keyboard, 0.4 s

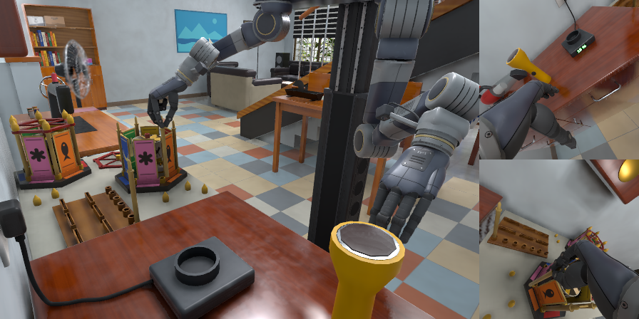R -224 219 842, -10 99 -4, -94 -11 -33, 0, tips 15 40 124, 24 51 125, 6 55 125, -10 41 62, -22 39 57. L 267 287 432, 0 100 0, 78 0 63, 96, tips 15 12 123, 21 -106 124, 4 -106 125, -13 -107 122, -28 -104 102. Base. Camera 1181, 0 37 93, 100 -1 0

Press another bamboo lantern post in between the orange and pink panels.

R> f1 w1
